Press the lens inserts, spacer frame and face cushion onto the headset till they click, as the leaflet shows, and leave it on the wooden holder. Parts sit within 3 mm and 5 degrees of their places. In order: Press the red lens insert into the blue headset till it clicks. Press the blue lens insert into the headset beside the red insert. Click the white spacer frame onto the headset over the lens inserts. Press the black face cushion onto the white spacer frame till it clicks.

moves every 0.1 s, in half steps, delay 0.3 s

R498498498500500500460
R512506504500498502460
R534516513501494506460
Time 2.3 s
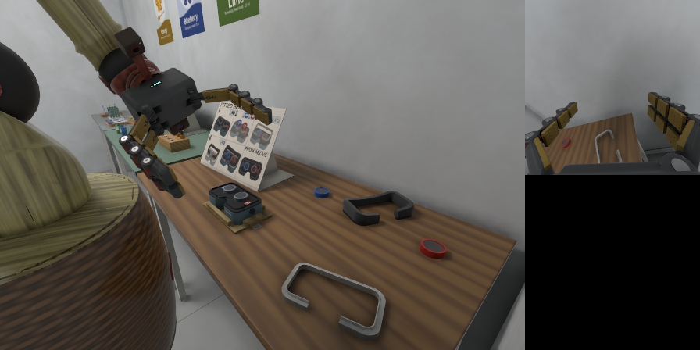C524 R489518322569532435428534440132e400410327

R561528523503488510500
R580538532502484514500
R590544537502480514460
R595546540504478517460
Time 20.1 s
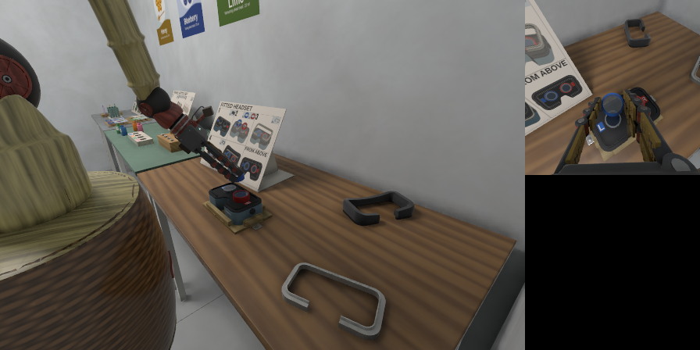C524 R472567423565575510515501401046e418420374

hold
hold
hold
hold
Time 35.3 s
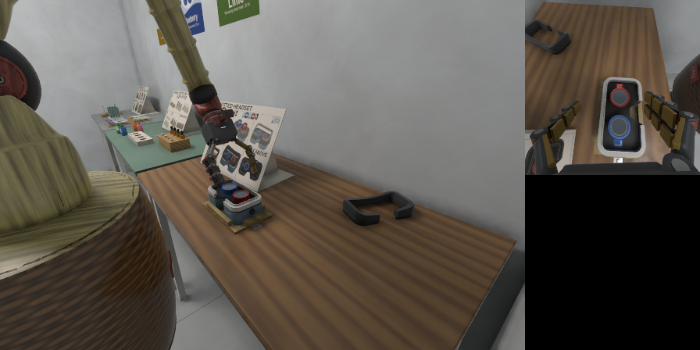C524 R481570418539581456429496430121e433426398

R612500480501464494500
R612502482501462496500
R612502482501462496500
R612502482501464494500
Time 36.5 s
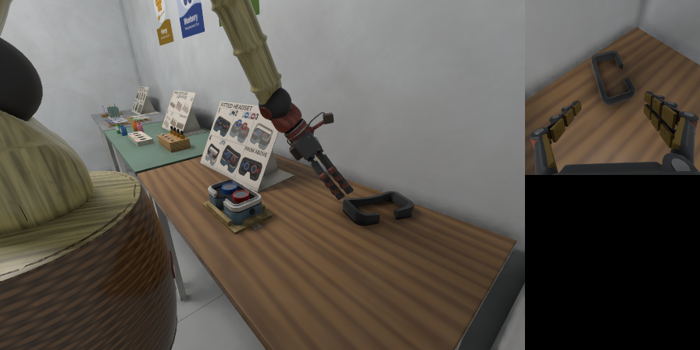C524 R552574407562578497498498400121e461431376

R546524490503480496500
R527526494502484498500
R511516496
hold
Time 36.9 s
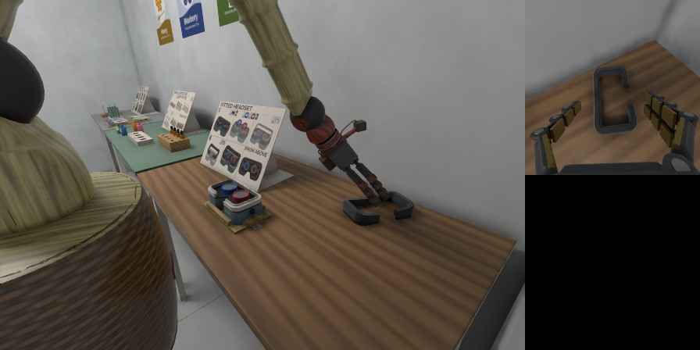C524 R569578405563577510517499401121e470439368

hold
hold
R500520500
R502538500502498498500
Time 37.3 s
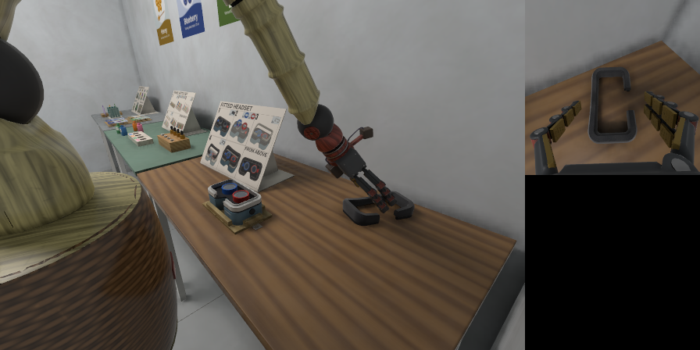C524 R571581404562577513522499402121e471445366

R500542500
R498524498
R496512497
R497508495
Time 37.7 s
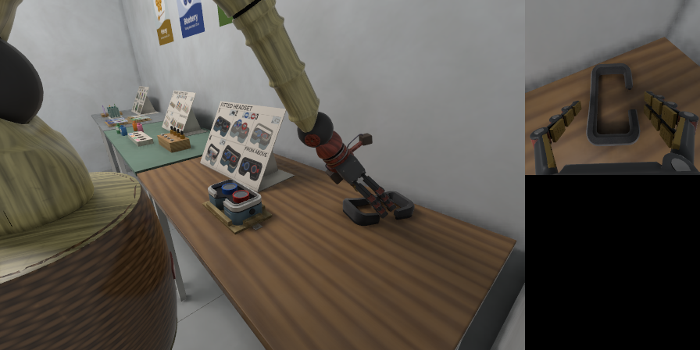C524 R572587405563577514522500403121e471449366

R500500498
hold
hold
R498498498500500500469
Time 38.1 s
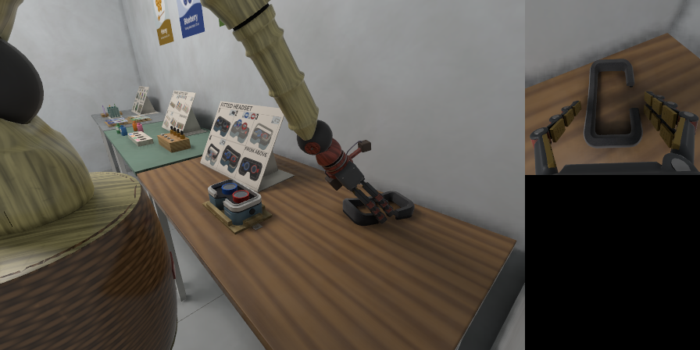C524 R572590405563576515523500403121e471454365

hold
hold
hold
hold
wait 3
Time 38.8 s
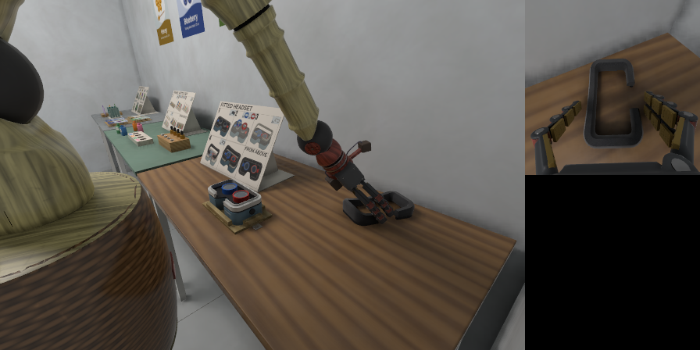C524 R572590405563576515523500403119e471454366

hold
hold
hold
R499500496
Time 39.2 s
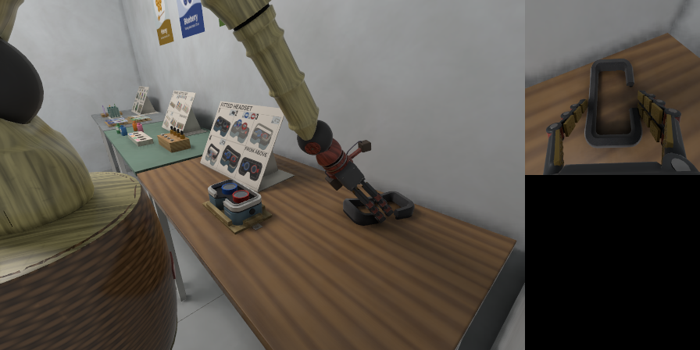C524 R572590405563576515523500403099e471454366

R494488497500504500497
R488466496500508500500
R471442504500514500500
R440434507500522500500
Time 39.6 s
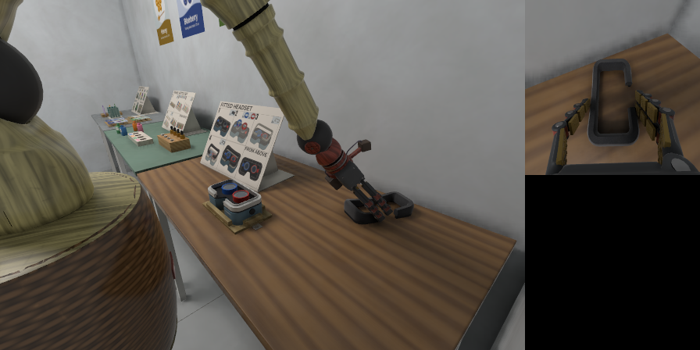C524 R572589405563576515523500403092e471454366

R411440513500530500500
R397450513500534500500
R393458515498536500500
R391464512498536502500
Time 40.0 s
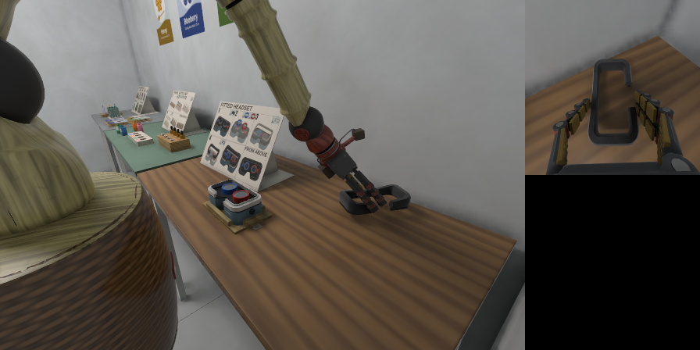C524 R566581406564576509513501401090e468443369

R389468514498536502500
R389472514500534502500
R387476514500534502500
R387478514500536500500
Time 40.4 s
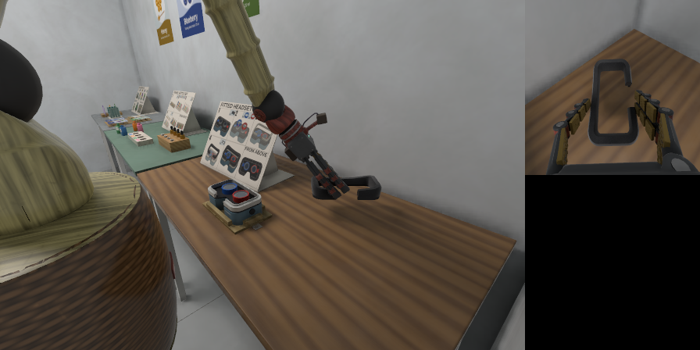C524 R544572409564576493488501401090e457431377

R387478516498536500500
R385482516498536502500
R385484516500536502500
R385488516500536502500
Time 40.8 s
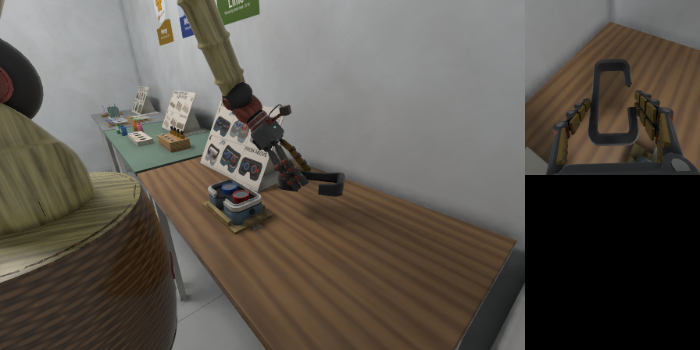C524 R521567412561576478465501406090e446425384

R387490514500534502500
R389492514500534502500
R399496514500532502500
R411502511500528502500
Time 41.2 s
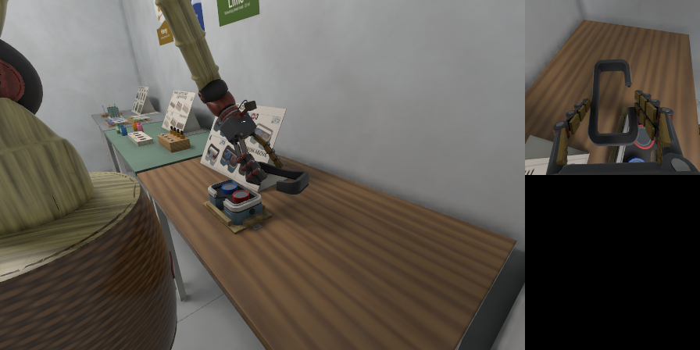C524 R497565416553576463443501418090e436423391

R432510508500522502500
R453518505500516502500
R474520500500512502500
R488514498
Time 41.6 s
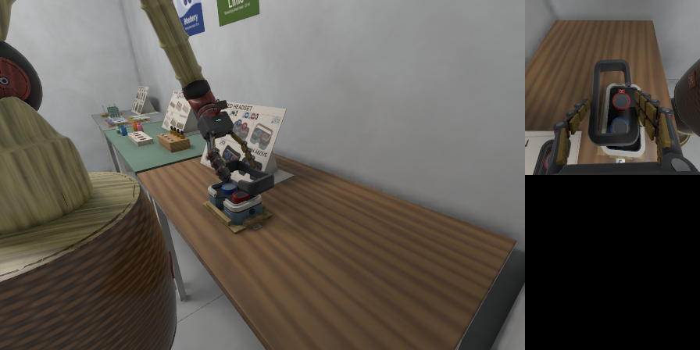C524 R476564419544577453426501432090e428424397

R496508497
R498506498
hold
R500500498
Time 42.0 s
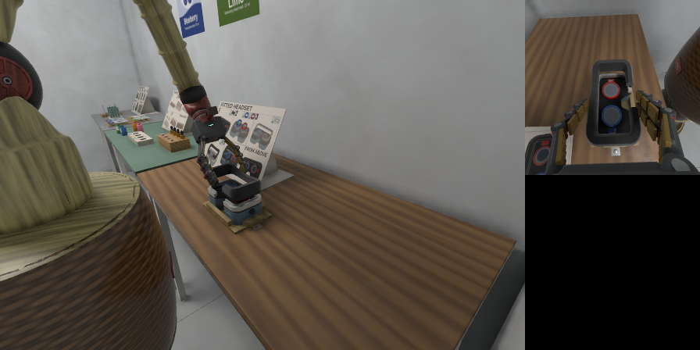C524 R470568420539577449421500439095e427427401

R500500498
hold
hold
hold
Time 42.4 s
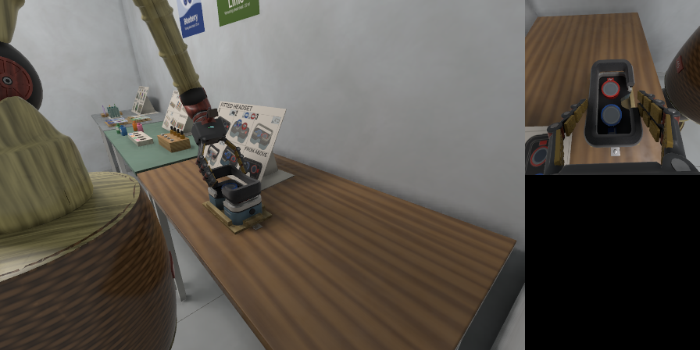C524 R470570420539577449421500439100e427428402

R494500497500498498500
R492506497499496496500
R495508495
R496508497
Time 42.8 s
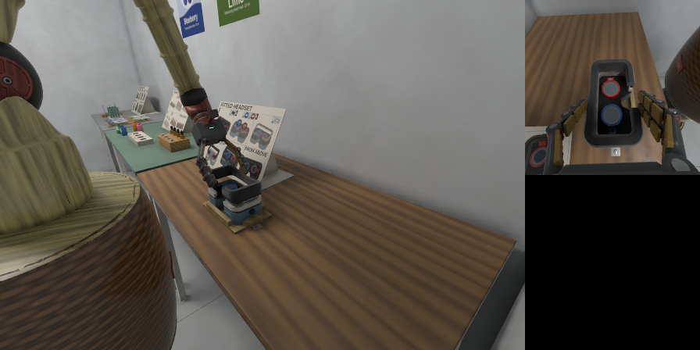C524 R470570420539577449421500439101e428428402

R500506498
R501506496
R501508496
R501512496
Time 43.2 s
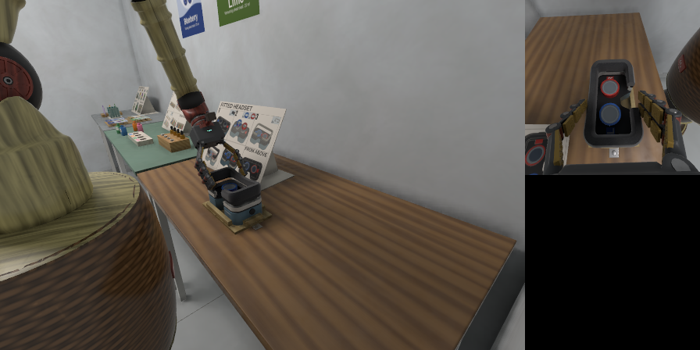C524 R469572420541576449422501438102e427430403

R501516494
R501520492
R501520492
R501518492
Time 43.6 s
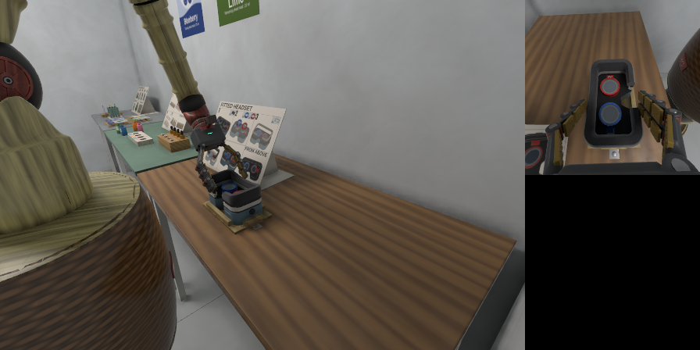C524 R469574420541576449422501438102e427431404

R499504496
R498492498
R496488497
R496486497
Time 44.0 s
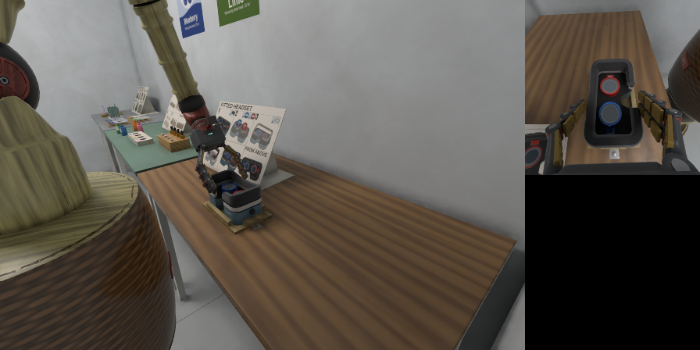C524 R469574420541576449422501438102e427432405

hold
hold
hold
hold
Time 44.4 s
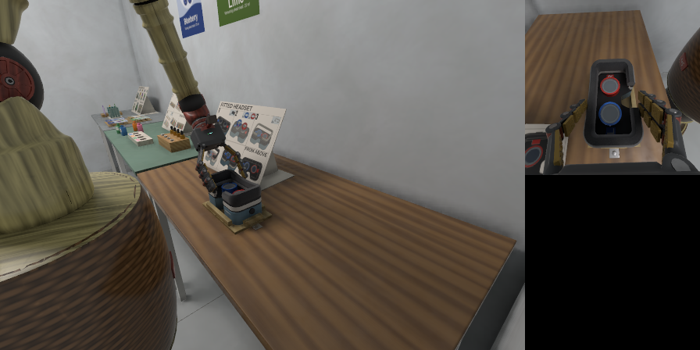C524 R469574420541576450422501438102e427430404

R498498498498502500518
R498502498
R499502496
hold
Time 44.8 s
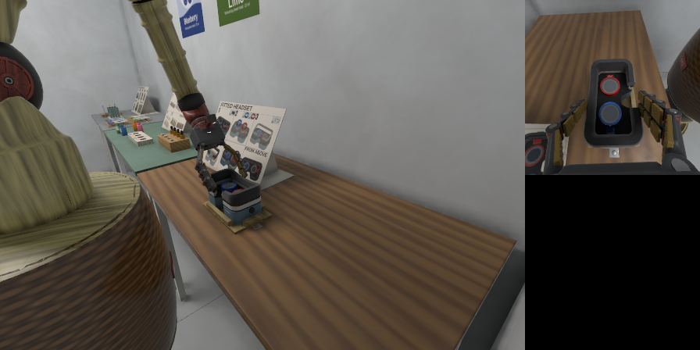C524 R469573420541576450422501438102e427430403

hold
R498494498
R500490500
R500482500
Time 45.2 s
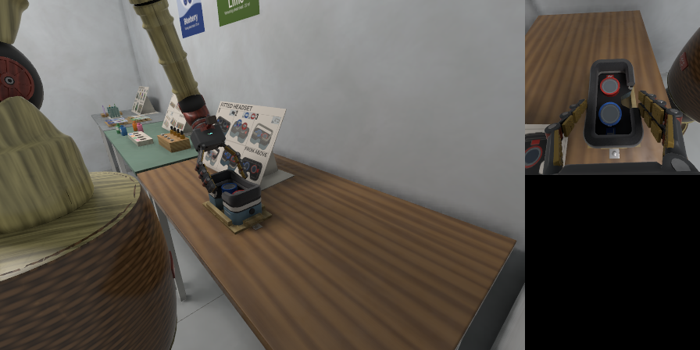C524 R469574420541576449422501438105e427431404

R500466498
R498452500
R489436508
R481424519
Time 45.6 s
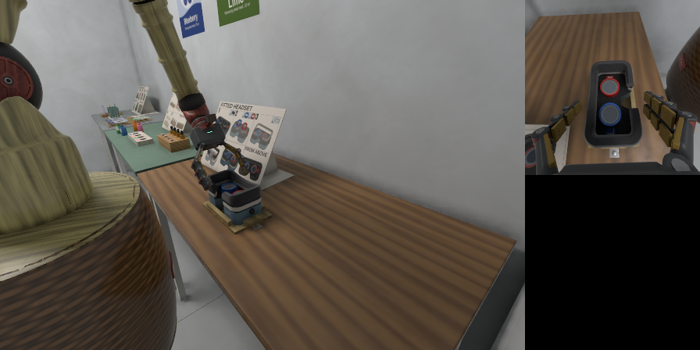C524 R469572420541576449421501438120e427430404

R471422534
R466430541
R464444541
R471460534
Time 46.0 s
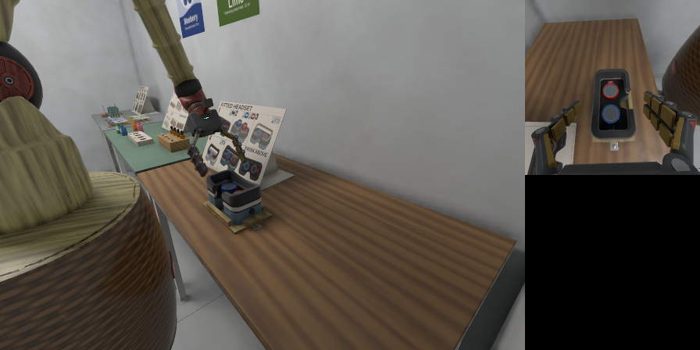C524 R467561422541576450422501438120e424423398

R483478518
R493492503
hold
hold
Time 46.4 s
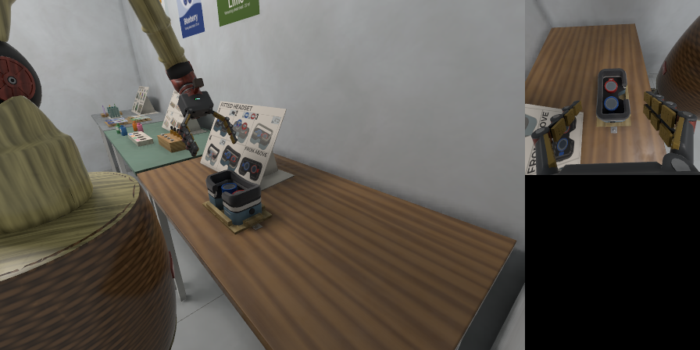C524 R461549431541576449422501438120e419418397

hold
hold
hold
hold
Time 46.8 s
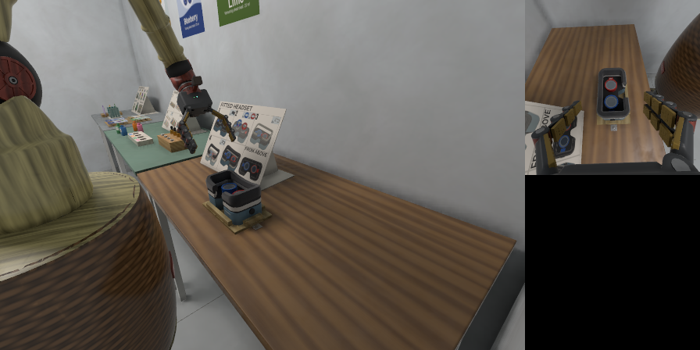C524 R460548431541576449421501438120e419418397

hold
hold
hold
hold
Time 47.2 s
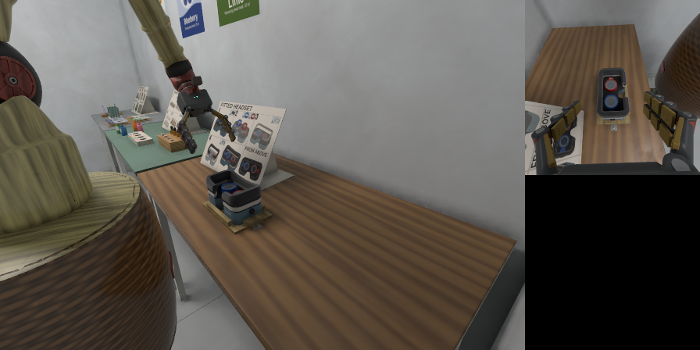C524 R460548432541576449421501438120e419418397

hold
hold
hold
hold
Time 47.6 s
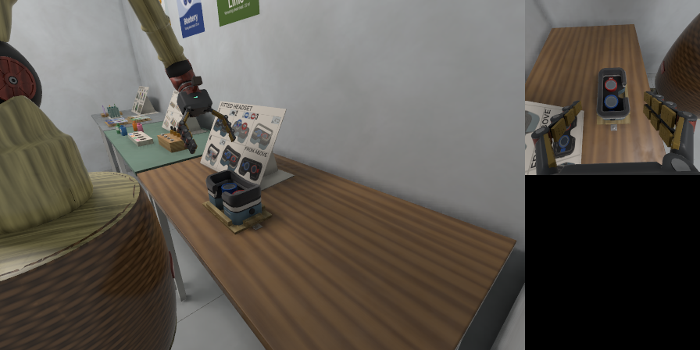C524 R460548432541576449421501438120e419418397

done
